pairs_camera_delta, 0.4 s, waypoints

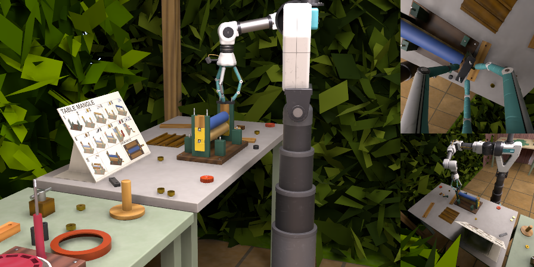R 114 -154 2437, -1 97 26, 39 -23 89, 45, tips 0 -29 199, 25 14 199, -25 14 199. Base. Camera 634, -1 -97 -24

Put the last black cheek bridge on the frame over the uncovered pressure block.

position x=-35 y=-10 z=-35 rotation rx=+0.0 ry=+4.3 rz=+1.0 grip=+3 thumb thumb_x=+0 thumb_y=-1 thumb_z=+0 index index_x=+2 index_y=+1 index_z=+0 middle middle_x=-2 middle_y=+1 middle_z=+0
